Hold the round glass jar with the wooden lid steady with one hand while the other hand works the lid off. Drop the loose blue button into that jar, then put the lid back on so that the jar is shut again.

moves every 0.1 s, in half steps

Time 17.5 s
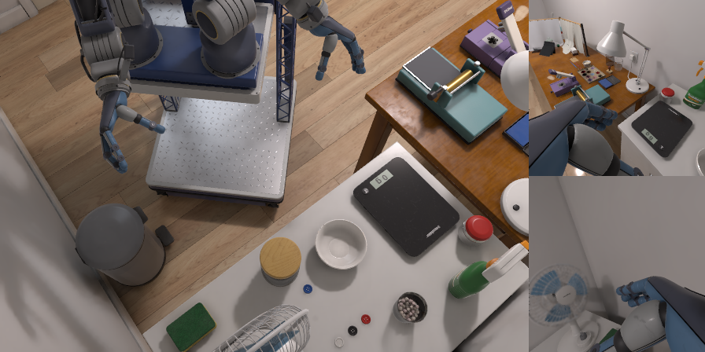C566 R436680350573536442441488420081t513490603i518589604m503590605r489590602e404611453 L532688395506572431409476467080t513510603i518411604m503411605r489410602e451614470

R499498502 L499498502
Lt500501500i500498500
Lt500507497i500492496m500495498r500498499
Lt500514493i500486492m500490494r500492496
Lt499517489i500481487m500483488r500488493
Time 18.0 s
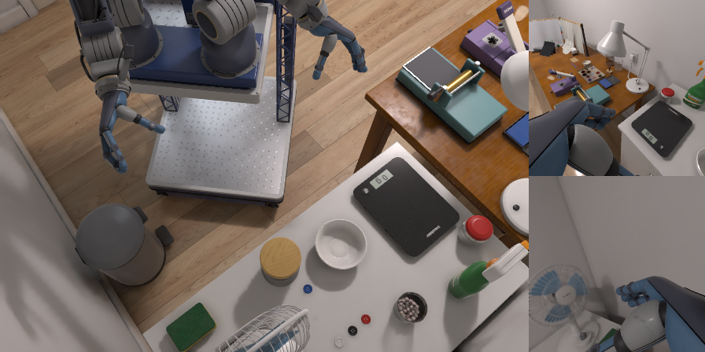C566 R435680350573536442441488420081t513490603i518589604m503590605r489590602e404611453 L532688395506572431409476467080t513519599i518403601m503404602r489405600e451614470

Lt500515488i500485489m500487490r500482488
Lt500509492i500491491m500491493r500487490
Lm500494495
Lt500501498r500497496
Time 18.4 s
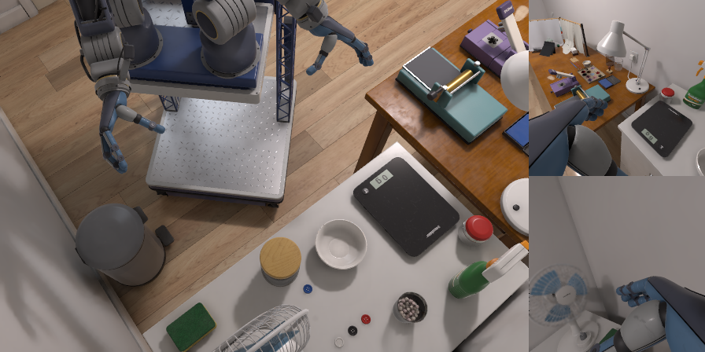C566 R435680350573536442441488420081t513490603i518589604m503590605r489590602e404611453 L532688395506572431409476467080t513531590i518391590m503391592r489390589e451614470

Li500499499m500497498r500498498
Rt500499500i500502500
Rt500493497i500508496m500505498r500502499
Rt500486493i500514492m500512494r500508496
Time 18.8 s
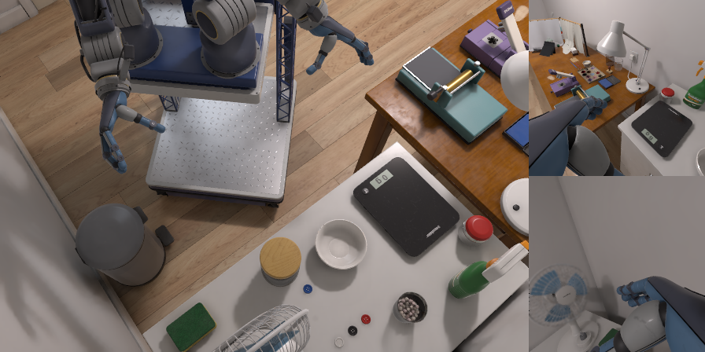C566 R435680350573536442441488420081t513486602i518592603m503592604r489591602e404611453 L532688395506572431409476467080t513531589i518390590m503389591r489389587e451614470

Rt499483489i500519487m500516489r500512493
Rt500485488i500515489m500515488r500518487
Rt499492492i500509491m500511491r500513490
Rt501496495r500509493
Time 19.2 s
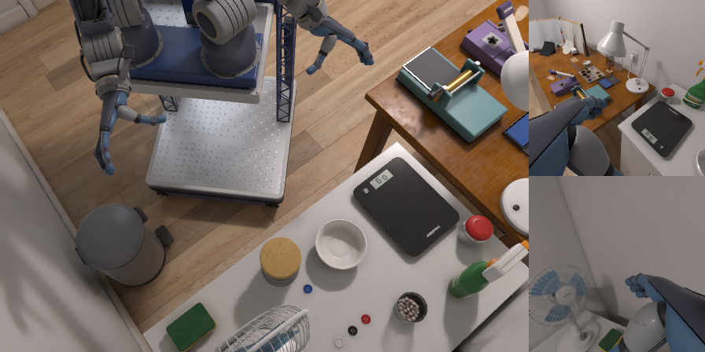C566 R435680350573536442441488420081t512470590i518608591m503609592r489609590e404611453 L532688395506572431409476467080t513531589i518390590m503389591r489389587e451614470

hold
Rt501500500i500499501m500499501r500499500 Lt500500501i500501501m500501501r500501501
R507500498499496504500t500503504i500499501m500499501r500496503 L504496493498504499500t500497504r500505504
R516504490500492508500t500506504i500497502m500497501 L507488477496510499500t500494504i500503502m500502501
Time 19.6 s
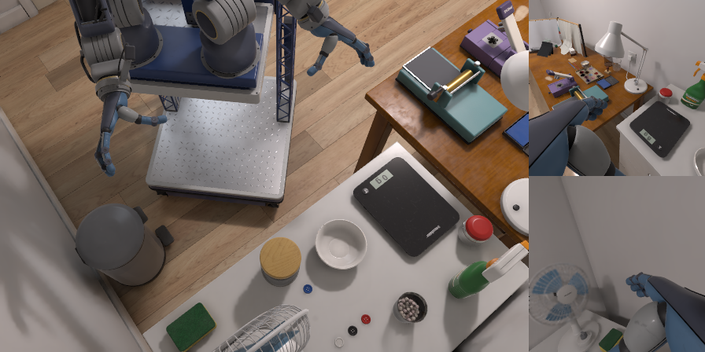C566 R436681349573537443443487419081t513471591i518608591m503610592r489608590e404611452 L532687393505572430408476469080t512529591i518391590m503390591r489391590e452614470

R527510481500486515500t500502502i500497503m500496503 L513482458494518498500t500498502i500504504m500504504
R537516474499480523500t500504502i500497502m500498501r500499501 L516478440492524498500t500496502i500503502m500502501
R542520473498476527500t500512507i500492504m500495502 L516480432490528497500t500488507i500508504m500505502
R540522478498476527500t500501501i500498501m500499500 L512486433490528497500t500499501i500502501m500501501
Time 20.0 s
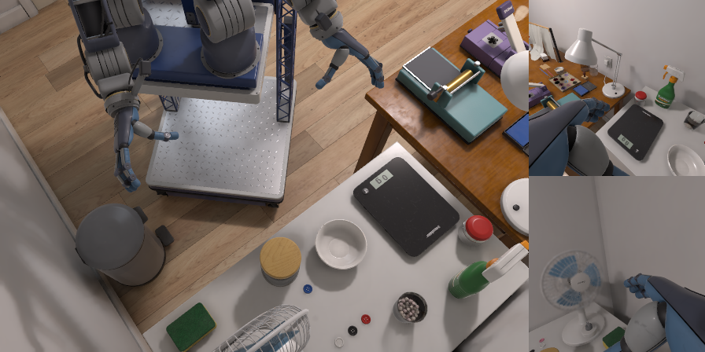C566 R444685343574550454459478411081t513479596i518602595m503605594r489606592e406612444 L535683380493568427404476488080t512521596i518398595m503394594r489394591e463612468

R534520485499478523500t500506503i500495503m500497501 L506494443490526497500t500495503i500505503m500503502
R528516490499482518500t500494497i500503499m500501501 L502502459492522498500t500506497i500497499m500500501
R525516493499484516500t500501501i500500501 L500506466494518498500t500499501i500500501m500501501
R526516491499484516500t500495497i500504498 L497510468494518498500t500505497i500496498m500499500
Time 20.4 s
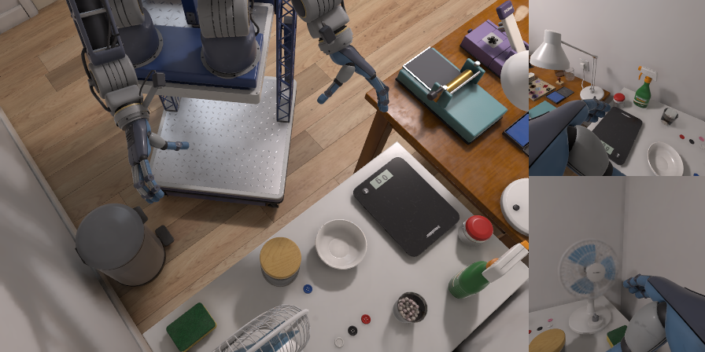C566 R451690341571560464476474407081t513477596i518603595m503606595r489606592e407613438 L535684370482564425403478505080t513523596i518397595m503395595r489394591e474612466

R524514488499484516500 L493514469492520498500i500498499
R527514487499484516500 L490518470492520498500
R529514486499484518500 L490520470494520498500
R531516486500482521500 L488524469494520498500
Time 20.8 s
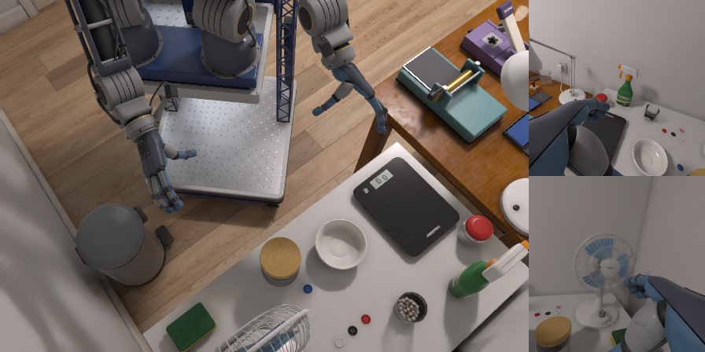C566 R457694338566570473491471405081t513474593i518605594m503606595r489606592e409615432 L533688363471561426404480521080t513526593i518395594m503394595r489394591e487613465

R532516484500482521500 L486528469492522498500
R535518481499480523500 L484532464490526497500
R542520479499476525500 L480536461490528499500
R542522477499476525500 L481538459492528498500
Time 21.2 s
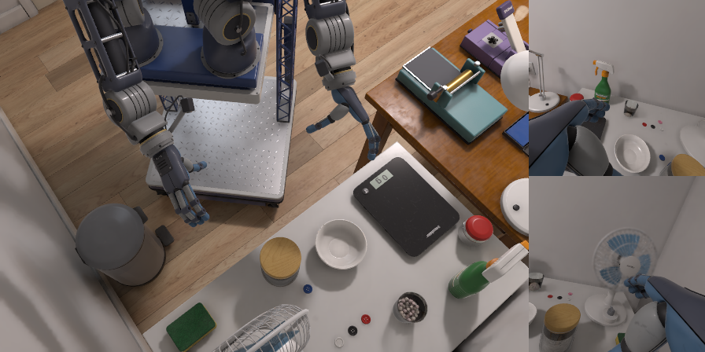C566 R465699333557581483512471405081t513474593i518605594m503606595r489606592e410618425 L528696354458556429410483540080t513526593i518395594m503394595r489394591e504618463

R542522479499476525500 L482538457492528498500
R542522479499476525500 L485538454490530497500
R541522481500476527500e494526450 L489538453490528497500
R536518484499478523500e491526453 L494532457492524498500
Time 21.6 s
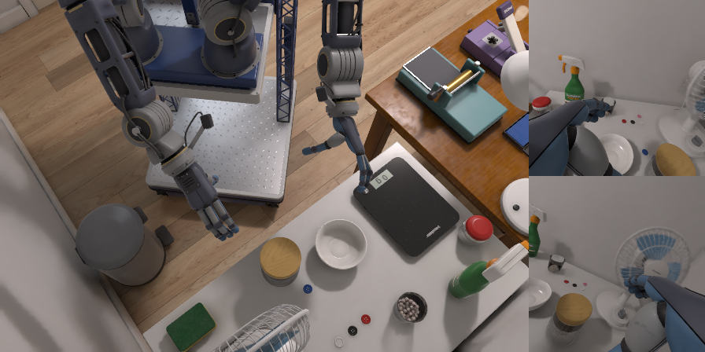C566 R474705328542590492535476409081t513474593i518605594m503606595r489606592e410623415 L525704344444553436421488560080t513526593i518395594m503394595r489394591e524629457

R530512484497482518500e500524465 L494526463492520498500
R527512485497484516500e524520476 L496524465492520498500
R532516483498482520500e558520486 L494532458492522498500
R541520483499478525500e583524489 L495542448492526498500
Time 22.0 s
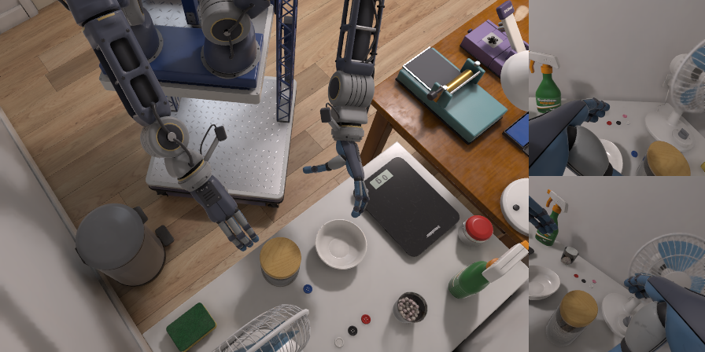C566 R480708324530595496550481415081t513474593i518605594m503606595r489606592e416628409 L523712335435551443432493573080t513526593i518395594m503394595r489394591e539644452

R546526480500476527500e588534486 L492552441492524498500
R549528477500476527500 L489558440492520498500
R555538470498476527500 L478562448494518498500
R560550466499476525500 L471564458494518498500
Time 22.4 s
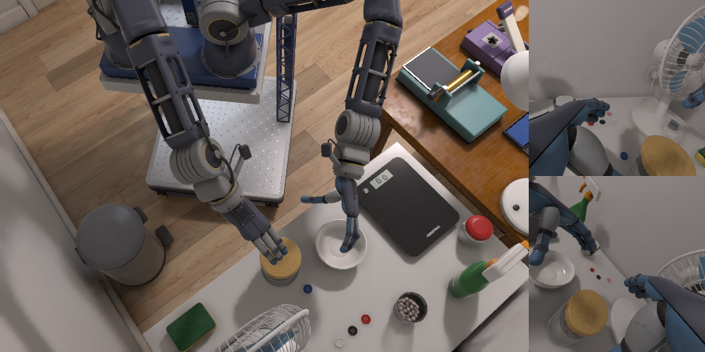C566 R491716318510599500567493426081t513474593i518605594m503606595r489606592e434638405 L520725322427549452444498583080t513526593i518395594m503394595r489394591e552667441

R550552471500480521500 L469554470496514499500
R533542479499486516500 L475540480496510499500
R516524490497492510500 L484520491
L494506500500502500500
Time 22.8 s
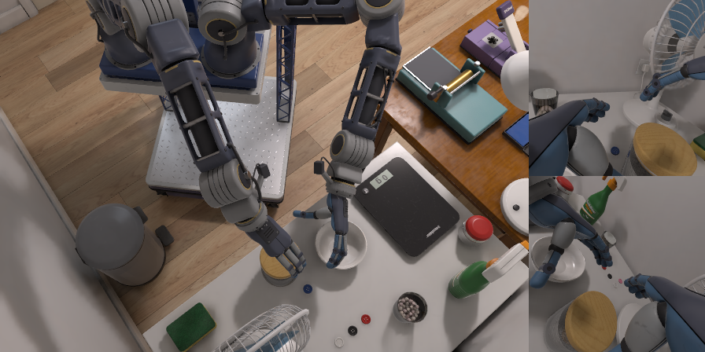C566 R497725314499600500574500433081t513474593i518605594m503606595r489606592e445650399 L515733318425549456449500586080t513526593i518395594m503394595r489394591e555680435

hold
hold
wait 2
R499496502
R498494501 L497494503
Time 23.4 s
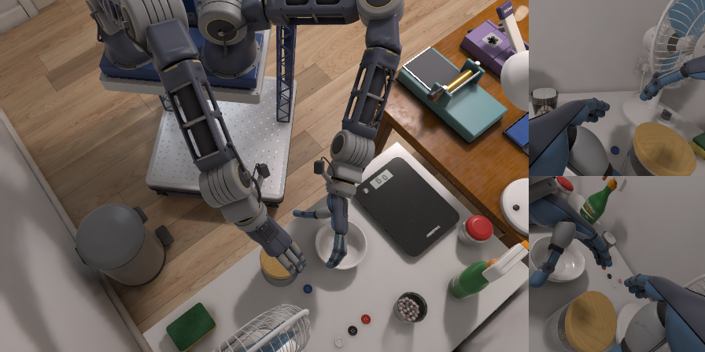C566 R497724314500600500574500433081t513474593i518605594m503606595r489606592e445650399 L515733319424549456450500586080t513526593i518395594m503394595r489394591e555680435

hold
hold
hold
R499504502t500501501i500499500r500498502 L494506500t500496503i500506504m500505504r500505504
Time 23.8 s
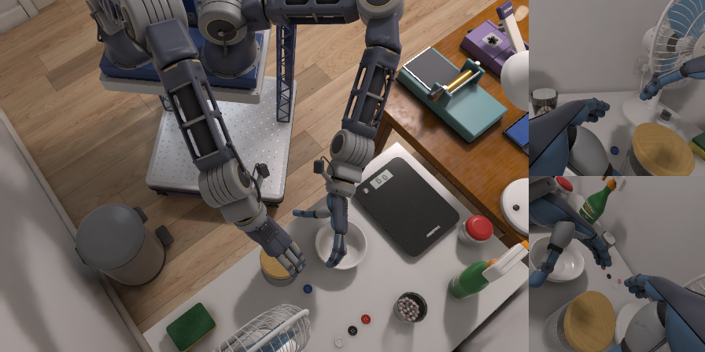C566 R497724314500600500574500433081t513474593i518605594m503606595r489606592e444650399 L515732319425549456450500586080t513526593i518395594m503394595r489394591e555679435

R502512501t500503502i500496502m500498501 L485516495
R504520499501500498500t500500501i500498502m500498502 L476526491t500496503m500505504r500505504
R505524497t500503502i500498501m500498501 L470534487i500504503m500504503r500505503
R502528499t500510506i500494503m500496502 L469536485i500502502
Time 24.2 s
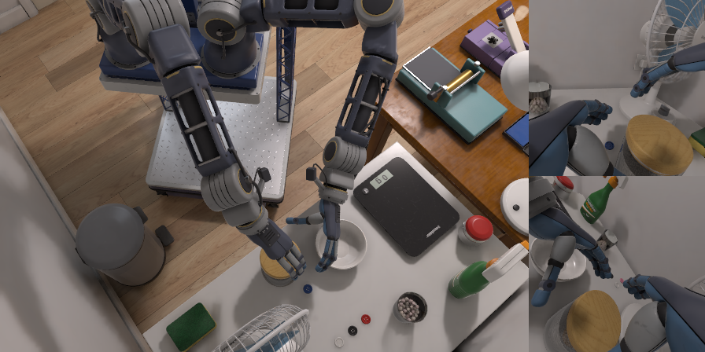C566 R498728313500600500574500433081t513476595i518603595m503604596r489604594e445653397 L511738317424549456450500586080t513522597i518401598m503400600r489399596e554679429

R502528501t500501501i500499501m500499501 L467536484498500499500t500498501m500502501
R502528501500500500500t500505502i500497502m500497501 L465534483t500498501i500501500e484502449
R501528502t500494496i500503498m500502499 L465530483t500497501i500503501m500502500e481498451
R499522502 L473522486t502499501i500500499m500500499e484496462
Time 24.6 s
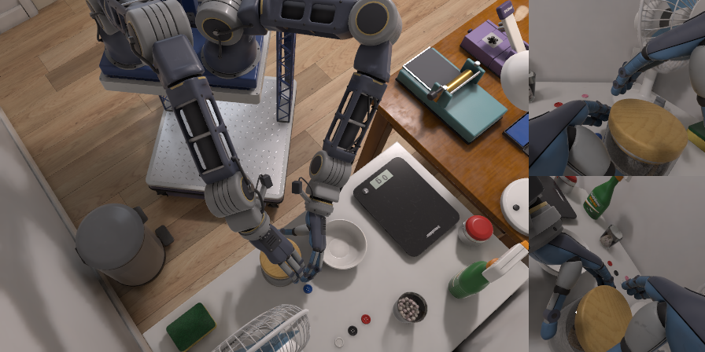C566 R499735313500600500574500433081t513480598i517600597m503601597r489604594e446656396 L503746312424548456450500587080t513519598i518403600m503402601r489402597e551680419

R499516502 L480514490t500500501i500499500m500499500e488498471
Rt500498499 L489506497m500499500e493498483
Ri500501500 Lt499500500e499504496
hold
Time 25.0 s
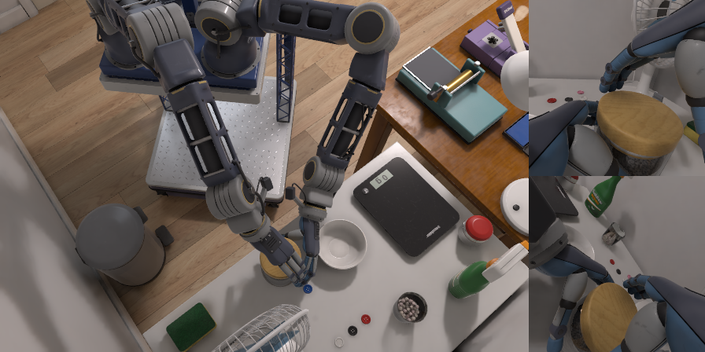C566 R499738313500600500574500433081t513475595i518603595m503604596r489604594e446657395 L501748311424548456450500587080t513519599i518402600m503402600r489402597e549680415

hold
Rt500503502i500496503m500495503r500494504 Lt500495502i500507504m500505503r500504503
Rt500505503
Ri500495503m500496503r500494504 Lt500496502i500508504m500505503r500504503
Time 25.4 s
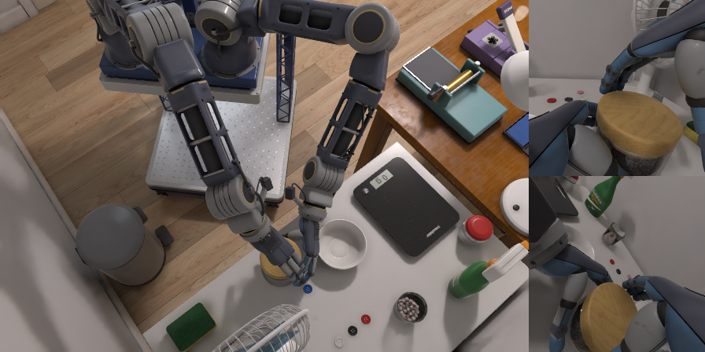C566 R499738313500600500574500433081t513477596i518600597m503600598r490600596e446657395 L501748311424548456450500587080t513516600i518407602m503405603r489404599e549680415

Rt500503502i500495503m500496503r500494503 L498498501i500507503m500506503r500505503
Ri500496503m500496503r500494503 L498498501t500499501i500502501m500505502r500506502
Rt500501501i500497502m500495503r500494503 Lt500498501m500506501r500506501
Rt500503502i500496503m500495503r500496503 Lt500503498m500505500r500505500
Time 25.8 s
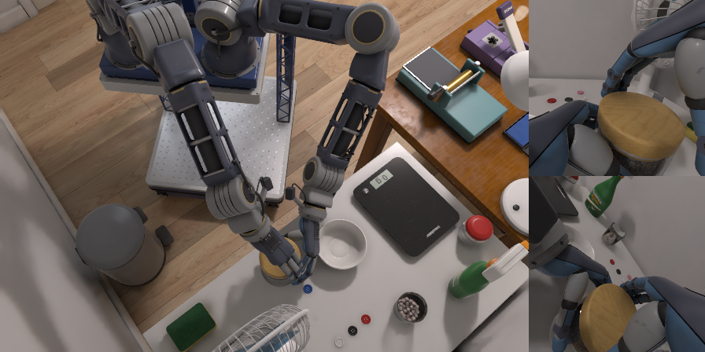C566 R499737313500600500574500433081t513481599i517596600m503596602r490593600e446657395 L501748311424548456450500586080t512515601i518409604m503411605r490411602e549680415

Rt500503502i500496503m500495503r500496502 Lm500505500r500506500
Rt500504502i500499500m500497502r500495501 Lm500505500r500506500
Rt500504502i500500499m500501499r500494500 Lm500505500r500506500
Rt500506503i500500499r500495500 Lm500505500r500506500
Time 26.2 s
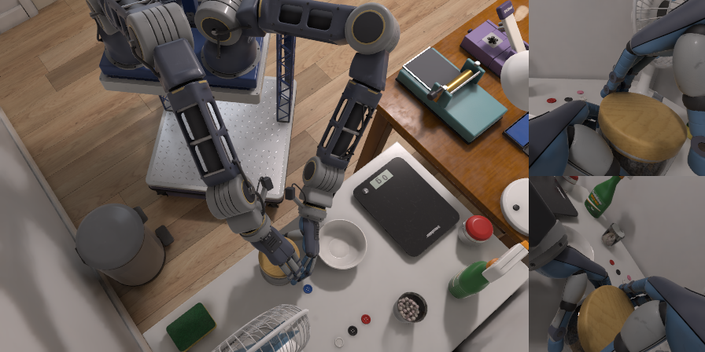C566 R499737313501600500574499433081t513485601i518595602m503592604r490588602e446657395 L501748311424548456450500587080t512518599i518410604m503417605r490418602e549680415

Ri500500499r500499500 Lt500499501i500502501m500501500r500501500
Rt500506502i500501499r500501500 Lt500488504i500508502m500503500
Rt500501500i500500499r500500501 Lt500476506i500514504m500506501
Rt500512503i500489504m500497501r500498501 Lt501468505i500518504m500510500
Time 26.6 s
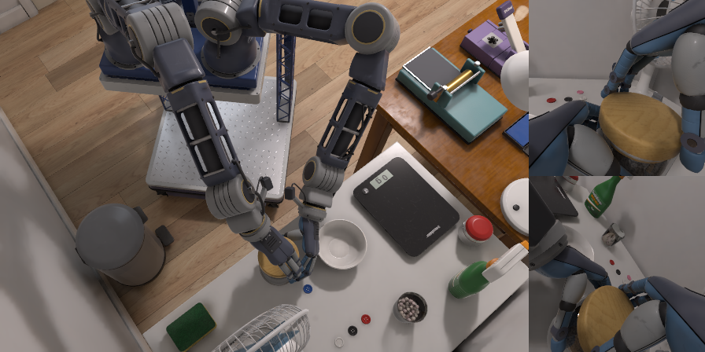C566 R499737313501600500574499433081t512489603i518594602m503594603r490588602e446657395 L501748311424548456450500587080t513513601i518415605m503418605r490419602e549680415

Rt501523504i500481506m500493502r500495501 Lm500512500r500501501
Rt501533503i499477506m500490502 Lt500469503i499518503m500513499r500503500
Rr500495501
Lm500513499r500505500
Rt502532502r501495501 Lr500506501
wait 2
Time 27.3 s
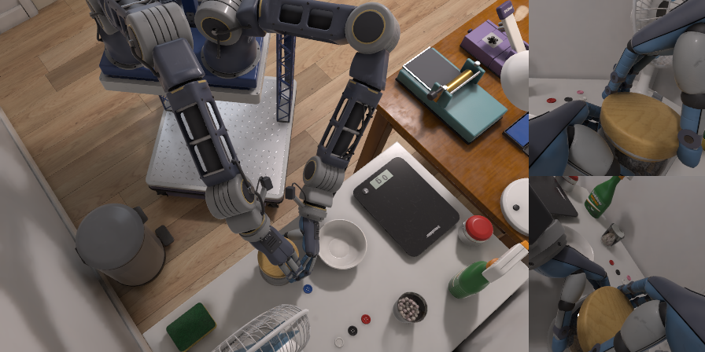C566 R499737313501600500574499433081t512492604i518591604m503590604r489586603e446657395 L501748311424548456450500587080t513512602i517415606m503418605r489421602e549680415

R497500503499500498500
R496498505495500494500
R496496505494500492500 Lt499471503i500519503m500515499r501505500
R496492505492500491500
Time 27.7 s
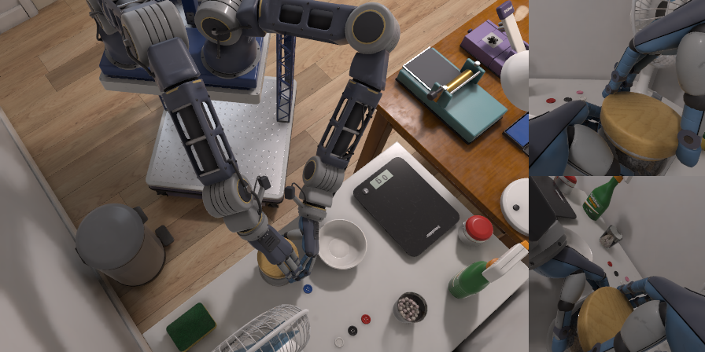C566 R498737313504600498574496433081t512493604i519591604m503590604r489587603e443655394 L500748311424548456450501587080t513512603i517415605m504418605r489420602e549680415

R499488504
R499484502498502499500
R501478502501502502500
R500478500505500506500 Lt498472503
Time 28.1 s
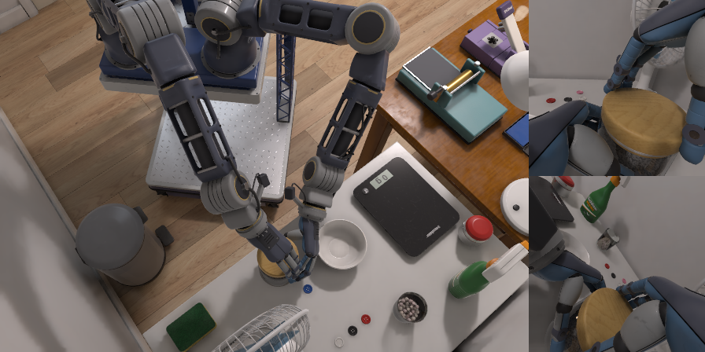C566 R498734313504600497574494433081t513493604i519589604m503590604r489587602e443654396 L501748311424548456450501587080t513512603i517415606m504418605r490420602e549680415

R500478500505500506500i497482504m501493501r502494501
R502478501505500506500
hold
R499494502
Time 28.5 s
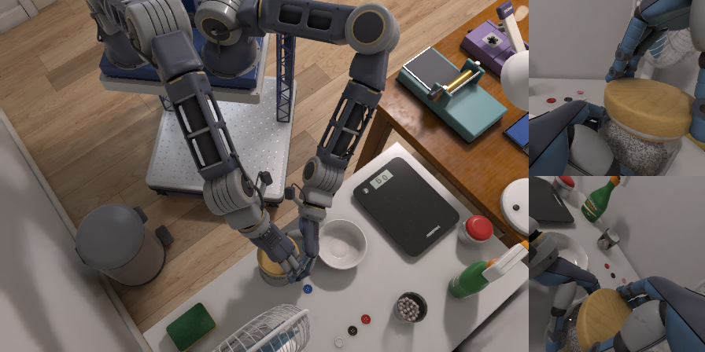C566 R499731313501600500574499433081t513493604i518589604m503590604r489586603e446654397 L501748311424548456450501587080t513512603i517415606m504418605r490420602e549680415

hold
Rt499531502r503494501 Lt498473503r500506501
R498494501 Lt498481503i500514503m500511500r500504501
R488480498 Lt499493502i500505501m500504500r500501500
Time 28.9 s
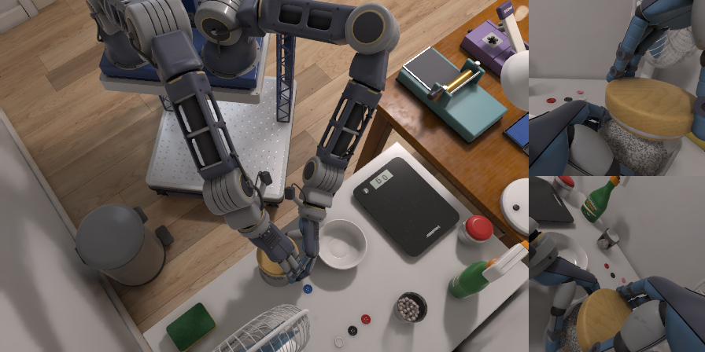C566 R498730312501600500574499433081t513492604i519589604m503590604r489586602e446654397 L501748311424548456450501587080t513512602i518414605m504418605r489420602e549680415

R478464491499500498500 Lt500501500i500499500m500499500r500499500
R463456485495500488500 Lt500502499i500499499m500497500r500497500
R452458479492500477500 Lt500503499i500497498m500495500r500495500
R446470478490500470500i496484503 Lt500507496i500482489m500482493r500482495
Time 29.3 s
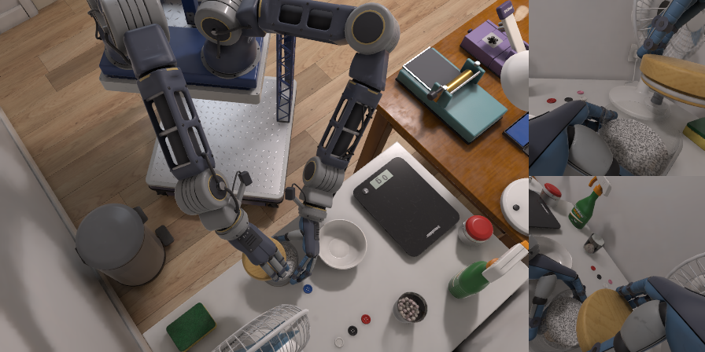C566 R490722308512599496573488433081t513492604i518589604m503590604r489586602e437649396 L501748311424548456450500586080t513517601i518411604m504414605r489416602e549680415

R449484481489500467500 L501494504t501512491i500481487m500485493r500480492
R453488482489500467500e386500462 L515484513501502498500t500510491m500488493
R453490482489500467500t501533501i501484502m500490502r501495501 L531470522502504494500t501502497i500498496m500494496
R453490482489498467500t499529500i502491500m500487502r501495501 L552450528503508489500t499498501i500502501m500497498
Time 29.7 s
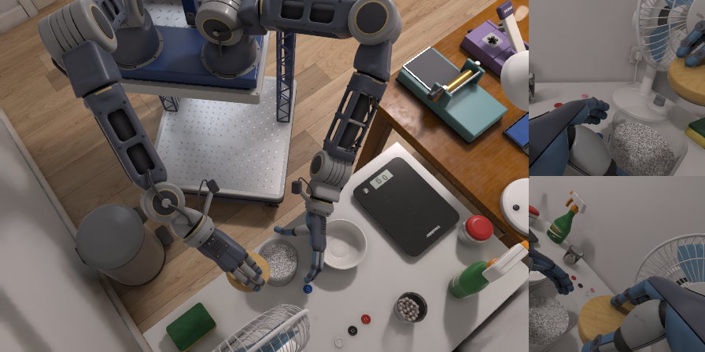C566 R481720304536593488568465435064t515502606i516567609m503591605r489593601e413648388 L506744314425551458452501588080t513527593i518396594m503398597r489397595e551679420

R455488482489498466500i502496499m500485502r501493502 L562438529505512485500t499496503
R456488481489500466500t498533494i500493495m501473499r502491503 L548448512507516477500t499498501
R454490480489500467500t498534492i500496496r502490503 L523464492509520471500
R454490480489498467500r502489503 L507474477507522471500
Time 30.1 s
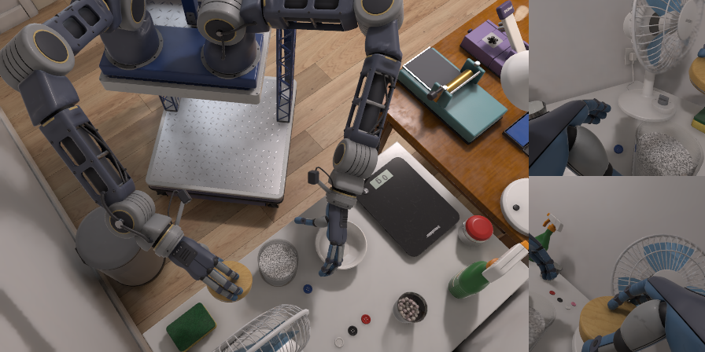C566 R471717299557580481557445439060t515503605i517559605m503591605r488594601e391657383 L515735315431567470464504593080t512524595i517398596m503398597r489397594e554680429

R457490483489498467500i500501499 L500482471507522471500
R464492487489500474500i500502500r503489503 L497494468509522469500
R474494490493500481500t497534494 L496506465509522469500e478490441
R487496496497500489500 L496520465507522469500
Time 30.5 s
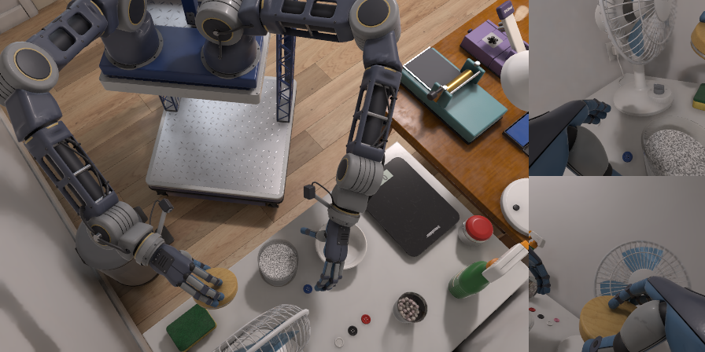C566 R465716295570567476546432443060t516503605i517560605m503591605r488594601e381665380 L515736308445582485481505598080t512524595i517398596m503398597r489397594e551680420

L496532463507522469500
Rt496533495i500495499m502475500r504490502 L498548464509522469500
L496556463509520471500
L497550470505516476500
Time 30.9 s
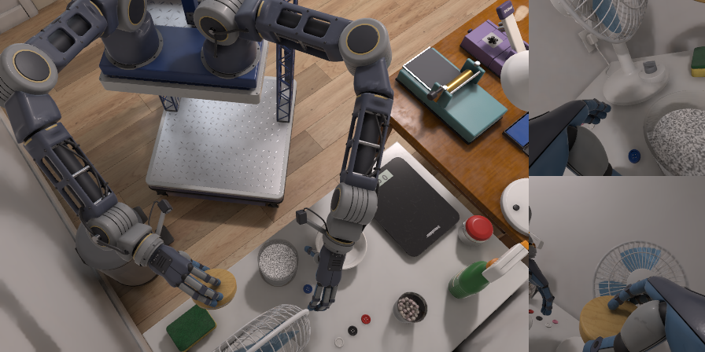C566 R465716295571567476545431443059t514503605i517558604m504591605r489594600e380666380 L515747300463593498497501600080t512524595i517398596m503398597r489397594e545684406

L497536480503512482500
Rt497534494i500499500m501474499r502490503 L498518491503506490500
hold
hold
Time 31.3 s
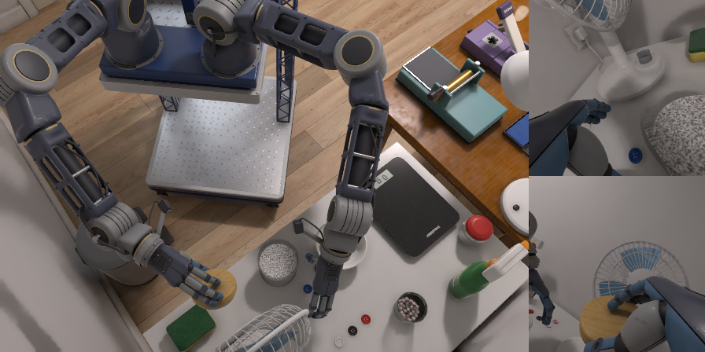C566 R465716295571567476545431443059t513503605i517557604m504591605r490594600e380666380 L515751298469595501501499600080t512524595i517398596m503398597r489397594e542686401

hold
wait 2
R501498502
hold
hold
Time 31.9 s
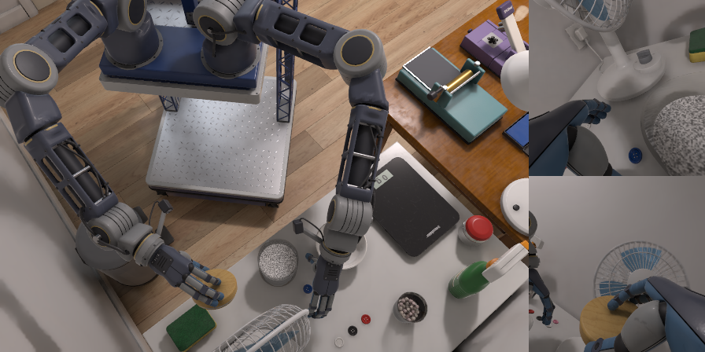C566 R465716295571567476545431443059t513502605i517557604m504591605r490594600e380666380 L515751298469595501501499600080t512524595i517398596m503398597r489397594e543686401

hold
R503512503506500502500
R508528502515500505500
R512544502524500505500
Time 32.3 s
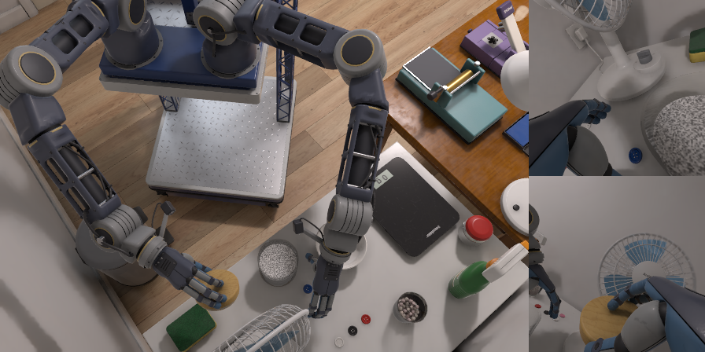C566 R467720295569570482547437438059t513502605i517557604m504591605r490594600e382667379 L515751298469595501501499600080t512524595i517398596m503398597r489397594e543686401

R516556501530500505500
R519564499534500506500t500534494m500475499r502489503
R521564500533500508500
R519562499533500508500
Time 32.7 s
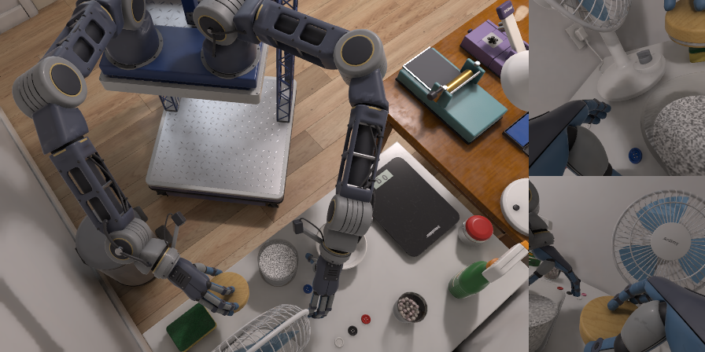C566 R471735296566575500549456425059t514503605i517557604m504591604r489594600e392670376 L515751298469595501501499600080t512524595i517398596m503398597r489397594e543686401

R518562501533502508500
R516558501531502507500
R515550500525500506500
R510548501518500503500
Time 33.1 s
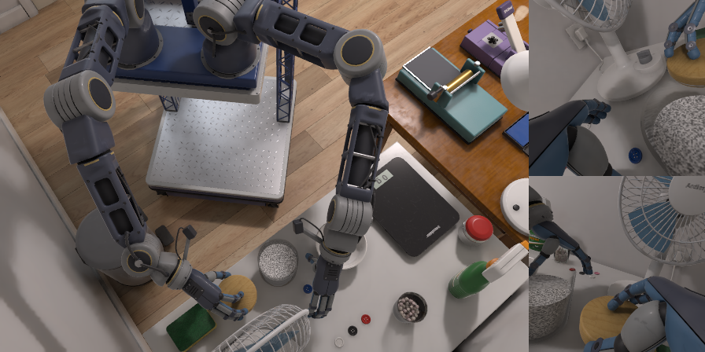C566 R474747296563576516551476417059t514503604i517557604m504591604r489594600e404677374 L515751298469595501501499600080t512524595i517398596m503398597r489397594e542686401

R506546502512500502500e517542491
R502538501e504536493
R501526502502502501500e497524495
Re499510498
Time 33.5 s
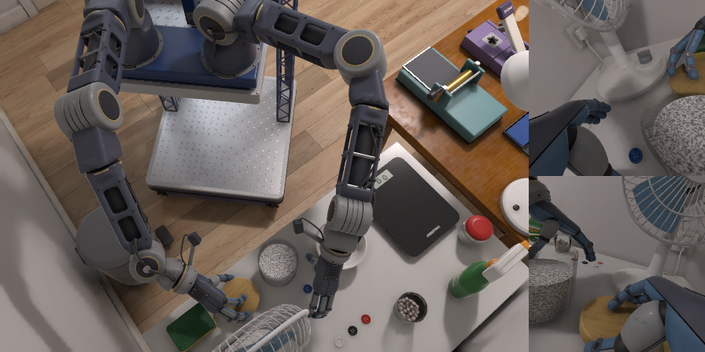C566 R475755296562576519550480416059t514503604i517557604m504591604r489594600e406684372 L515751298469595501501499600080t512524595i517398596m503398597r489397594e543686401

R498502501
L499496502
Rr502488503
Rt499526498m500484501r501491502
R499498502t499509500m500494501r500497501
R499500502t500499500i500501500m500501499r500501499
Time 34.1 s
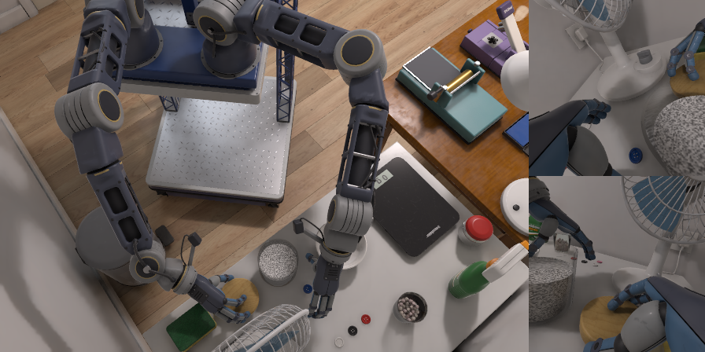C566 R475756296562576519550480416060t514502604i517557604m503591604r489595600e406684372 L515751298469595501501499600080t512524595i517398596m503398597r489397594e543686401

Rt500497500i500504500m500504498r501503498
R499500504500498500500t500495500i500506501m500506497r501504497
Rt500484497i500526501m500513491r501516488
Rt500480494i500538494m500515489r500513490
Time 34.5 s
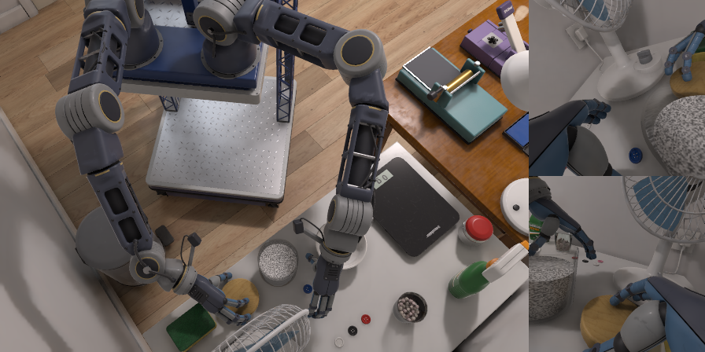C566 R475756296562576519551480416081t514491603i517574606m503601599r490605593e406685372 L515751298469595501501499600080t512524595i517398596m503398597r489397594e543686401

Rt500479490i500535490
Rt502487492m500507495r500503497
Rt499493495i500511494
Rm500501499
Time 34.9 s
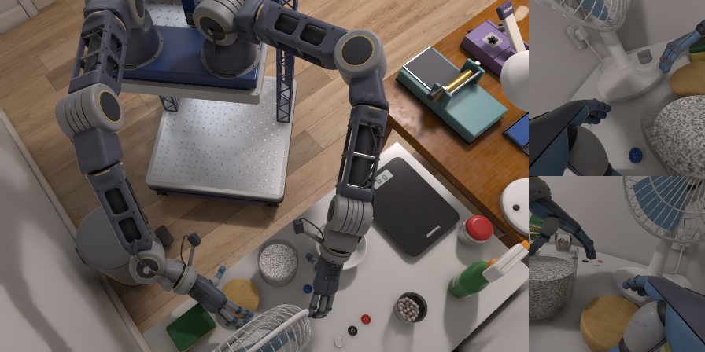C566 R475756296562576519551480416081t514474595i517603596m503610592r489611588e406685372 L515751298469595501501499600080t512524595i517398596m503398597r489397594e543686401

Rt498500499i500503498m500498501r500499501 Lt500499501i499502502m500506502r500501500
Rm500495504r500496503 Lt503495504i498506505m500531502r500516504
Rm500495504r500494505 Lt499491506i496510506m501556486r500553496
Lt499489506i496512506m501555468r502564474
